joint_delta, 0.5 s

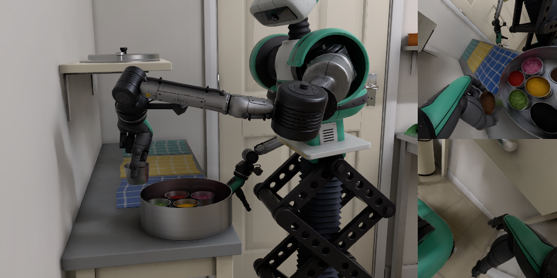R joints -47 12 5 122 17 -41 -11, 193 -256 603, -16 -4 -99, 97 17 -17, 96, tips 15 -12 123, 21 106 124, 4 106 125, -13 107 122, -28 104 102. L joints 71 57 -54 82 109 -87 -86, 526 271 944, 17 -3 -98, 23 97 1, 33, tips 15 -13 124, 15 -78 125, 6 -45 63, -10 -43 56, -22 -41 51. Torso joints 237. Base. Camera 507 1237 1211, -14 -97 -21, -99 15 -2

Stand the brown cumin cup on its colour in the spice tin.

Rt500500500 L407674543679576546501485t501489499i501510499r500501500l500500500 B500500500
